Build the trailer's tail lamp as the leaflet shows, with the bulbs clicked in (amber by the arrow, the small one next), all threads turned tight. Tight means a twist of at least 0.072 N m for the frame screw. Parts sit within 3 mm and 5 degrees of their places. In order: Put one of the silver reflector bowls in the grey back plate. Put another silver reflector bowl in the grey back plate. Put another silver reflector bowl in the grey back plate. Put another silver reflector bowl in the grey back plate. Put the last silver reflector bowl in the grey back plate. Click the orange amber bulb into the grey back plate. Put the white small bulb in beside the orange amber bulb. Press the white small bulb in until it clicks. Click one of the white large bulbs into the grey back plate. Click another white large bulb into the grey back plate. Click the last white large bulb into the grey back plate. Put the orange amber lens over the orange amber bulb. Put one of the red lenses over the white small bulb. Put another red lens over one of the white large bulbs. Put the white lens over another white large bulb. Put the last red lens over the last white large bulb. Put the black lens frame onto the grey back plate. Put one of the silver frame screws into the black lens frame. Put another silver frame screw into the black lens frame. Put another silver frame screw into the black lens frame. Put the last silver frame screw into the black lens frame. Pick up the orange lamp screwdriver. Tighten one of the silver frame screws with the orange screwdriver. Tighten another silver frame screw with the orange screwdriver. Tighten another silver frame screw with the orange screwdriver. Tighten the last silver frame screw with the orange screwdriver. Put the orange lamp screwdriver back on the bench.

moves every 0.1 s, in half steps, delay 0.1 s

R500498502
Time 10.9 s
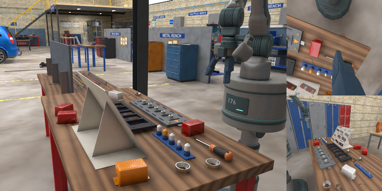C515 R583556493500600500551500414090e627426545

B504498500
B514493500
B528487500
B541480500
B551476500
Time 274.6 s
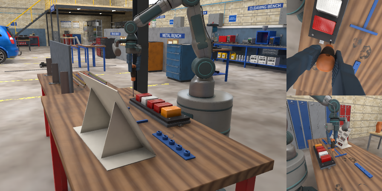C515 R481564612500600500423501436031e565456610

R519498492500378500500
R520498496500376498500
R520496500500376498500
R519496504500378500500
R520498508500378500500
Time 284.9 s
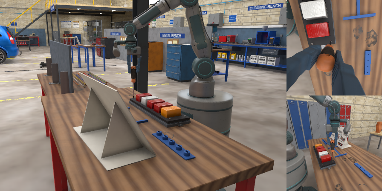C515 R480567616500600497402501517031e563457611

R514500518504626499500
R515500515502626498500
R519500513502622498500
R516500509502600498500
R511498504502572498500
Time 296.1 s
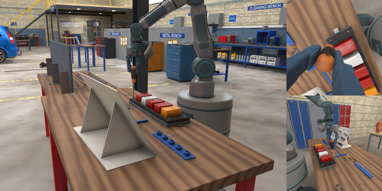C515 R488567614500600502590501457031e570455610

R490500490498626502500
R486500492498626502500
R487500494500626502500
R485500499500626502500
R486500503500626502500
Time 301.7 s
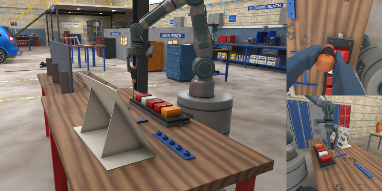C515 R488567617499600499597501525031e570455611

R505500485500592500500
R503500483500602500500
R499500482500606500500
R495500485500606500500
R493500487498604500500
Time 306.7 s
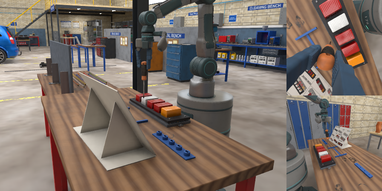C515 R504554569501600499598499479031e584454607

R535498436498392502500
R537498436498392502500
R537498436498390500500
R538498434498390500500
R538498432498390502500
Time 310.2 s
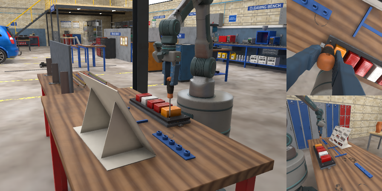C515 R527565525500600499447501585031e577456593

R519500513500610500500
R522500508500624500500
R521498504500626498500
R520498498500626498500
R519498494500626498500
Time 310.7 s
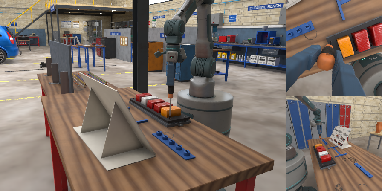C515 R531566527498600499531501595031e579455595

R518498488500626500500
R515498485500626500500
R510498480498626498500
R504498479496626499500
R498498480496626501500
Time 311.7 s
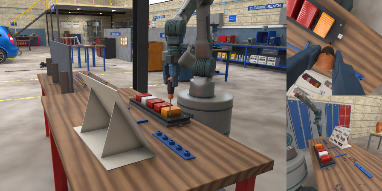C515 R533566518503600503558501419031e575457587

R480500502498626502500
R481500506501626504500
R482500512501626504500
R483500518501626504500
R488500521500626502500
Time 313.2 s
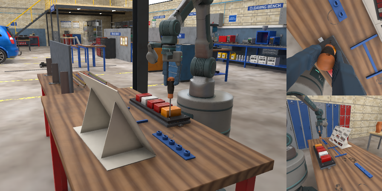C515 R526566524499600496406501535031e577456593

R499488496502496500500
R499484494502484500500
R501486494500464500500
R502492489500430500500
R502496487500398500500
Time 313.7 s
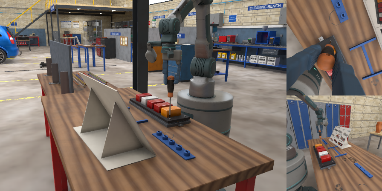C515 R526564522500600498403501524031e576456592

R505498485500380500500
R508496486500378500500
R512496488500378500500
R515496491498378500500
R517498495498378500500
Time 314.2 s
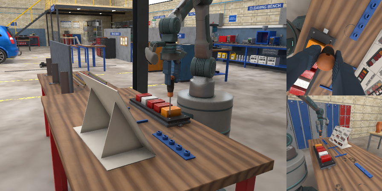C515 R527564518502600500434501425031e575457588

R520496498500378500500
R519496502500376500500
R517496505500376500500
R516498511500376500500
R517498513502378500500
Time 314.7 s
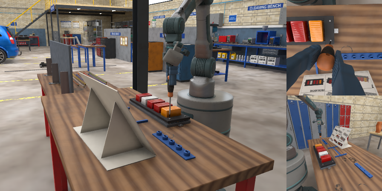C515 R531563517502600501525501403031e576457589

R513498516502378500500
R509496517502378500500
R506496519500376500500
R504496522500376500500
R498498521502376500500
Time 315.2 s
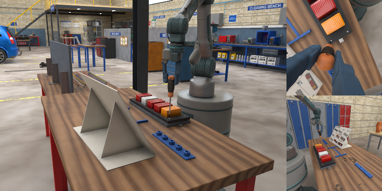C515 R534564521500600502597501476031e578456591

R496498519502378500500
R491498516502378500500
R489496516500380500500
R488496512500394502500
R490498510500412502500
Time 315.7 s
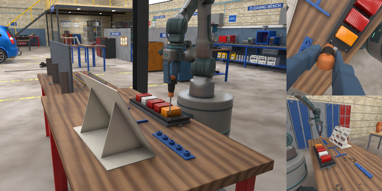C515 R532564525498600501567500574031e579455595

R493498505500440502500
R495498505500462500500
R498496502500482500500
hold
hold
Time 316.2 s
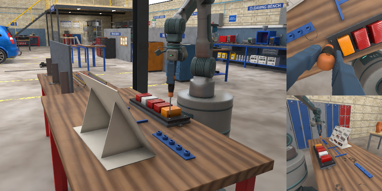C515 R530564526498600500524501597031e579455595

hold
R503500504
R503504504
R503506504
R503508504500502500500
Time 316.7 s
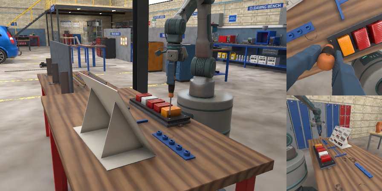C515 R531564526498600500524500597031e579455595

R507506503500522500500
R509502502498548500500
R514498497498584500500
R515498493498608498500
R514498487500622498500
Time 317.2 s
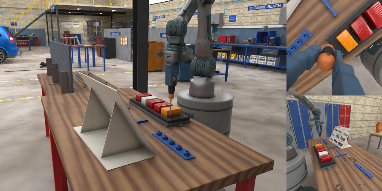C515 R533566526497600501561501579031e579455595

R511498486498624498500
R507498484498626498500
R503498483496626499500
R499498484496626501500
R495498485496626501500
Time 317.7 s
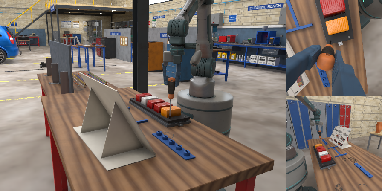C515 R534566521500600503598500482031e578456591

R491498487496626501500
R488498490496626501500
R486498492498624502500
R483498497498624502500
R482498501498626502500
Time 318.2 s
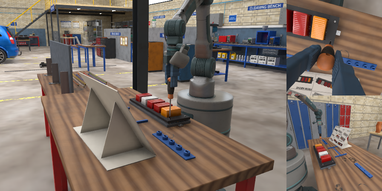C515 R531566518502600501518501402031e575457588

R481498506500626502500
R483498507500626502500
R484500511502626502500
R487500517502624502500
R490500520502624502500
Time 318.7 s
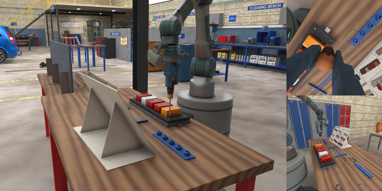C515 R527566519502600498420500440031e574457588

R494500522502626500500
R498500523502622500500
R501498518504600499500
R502496512504572499500
R501492504504538499500
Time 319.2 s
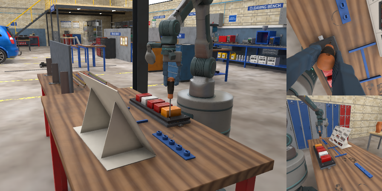C515 R526566523500600498404500528031e576456591

R500486500502512500500
R500484498502486500500
R501486496500464500500
R502492491500428500500
R504496487500398500500
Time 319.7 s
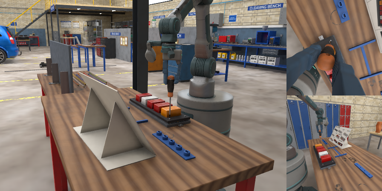C515 R526564522500600499402500518031e576456591

R505496485500382500500
R510496486498378500500
R514498489498378500500
R517498493500378500500
R518498497500378500500
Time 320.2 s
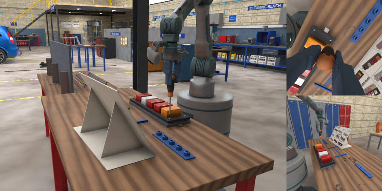C515 R528563518501600499435500424031e575457589

R518496499500376498500
R519496502500376498500
R520496506500376500500
R516498511500378500500
R515498513500378500500
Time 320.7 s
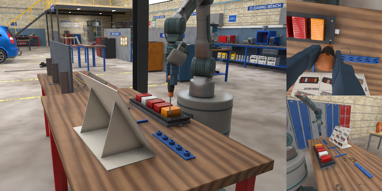C515 R533563518501600501546500411031e577456590

R511496516502378500500
R510496519502376500500
R506496521500376500500
R500498522500376500500
R496498521500378500500
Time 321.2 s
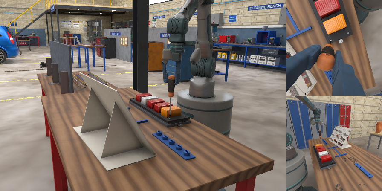C515 R534563522500600501599500488031e579456592

R494496520502378502500
R491496516502376502500
R489498514500378502500
R488498511500394500500
R489498508500414500500
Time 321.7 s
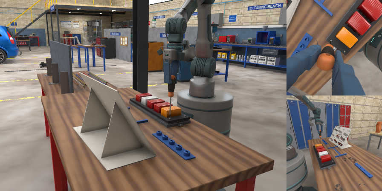C515 R532564525499600500552500586031e579455595

R493496505500440502500
R494498503500462502500
R498496502500482502500
R500498502500494500500
hold
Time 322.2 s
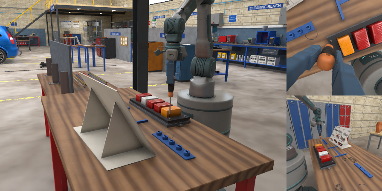C515 R530563526498600500523500597031e579455595

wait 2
R501500504
R501504504
R501508504
R503508504500502500500
R505506503500522500500
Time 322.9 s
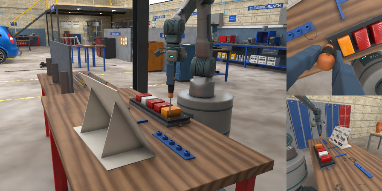C515 R530565526499600500523500597031e579455595

R511502502498548500500
R514500499498584500500
R517498495500610500500
R516498489500622498500
R513498485498624498500
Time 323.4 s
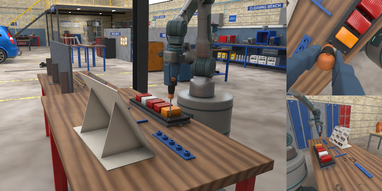C515 R534566525498600501583501556031e579455594

R509498484498626498500
R505498483496626499500
R499498484496626499500
R495498485496626501500
R491498485498626500500
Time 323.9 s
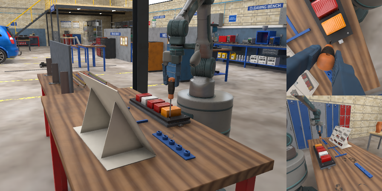C515 R534566521500600502592500461031e578456591

R488498488498626502500
R484498493498626502500
R483498497498626502500
R482498501498626502500
R482500503500626502500
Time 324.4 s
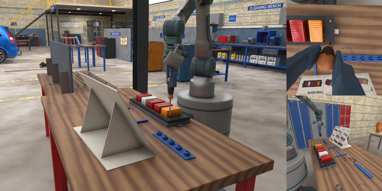C515 R530566518502600500495500400031e575457588

R483500507502624502500
R484500511502624502500
R487500517502626502500
R490500520502626502500
R494500523502626500500
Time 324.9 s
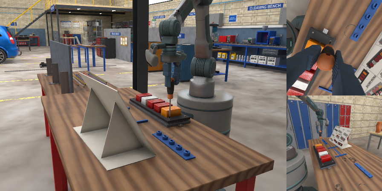C515 R527566519502600498414500449031e574457588

R496500523502622500500
R499498518504600499500
R502496512504572499500
R501492506504538499500
R500486502502512500500
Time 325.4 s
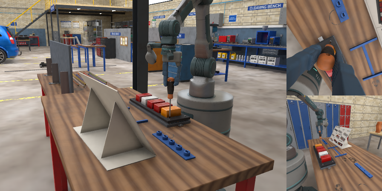C515 R526566523500600498405501532031e576456591

R500484498502486500500
R501486494500464500500
R502492489500428500500
R504494487500398500500
R508496486500382500500
